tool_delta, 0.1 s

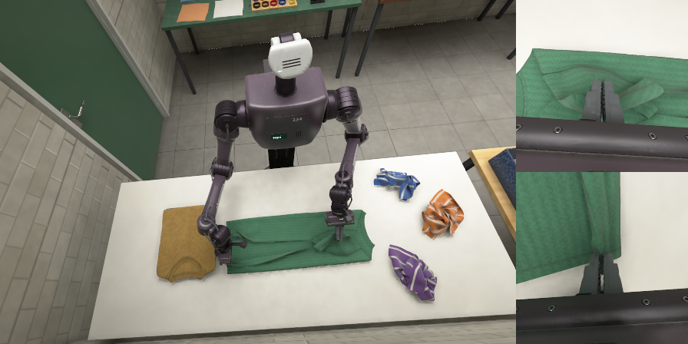R -230 1161 134, 2 93 -37, 6 -38 -93, 4. L 263 1107 227, 5 74 -67, -100 0 -7, 2. Base. Camera 2014, -8 89 45, 100 9 0

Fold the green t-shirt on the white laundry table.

R501487507494500500496 L462499508500501500498 B500500500
